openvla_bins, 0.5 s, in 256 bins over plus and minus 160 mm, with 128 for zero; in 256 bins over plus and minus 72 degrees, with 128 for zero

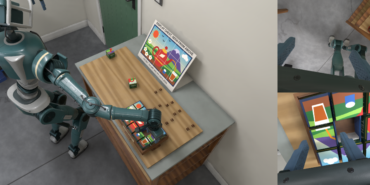R 76 237 1210, 0 59 81, -55 -67 49, 64. L -707 -616 1571, 0 59 81, 81 47 -35, 110. Base. Camera 2011, 0 -59 -81

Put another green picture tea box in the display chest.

108 66 162 128 112 107 148 128 128 128 128 128 128 255 128 128 128
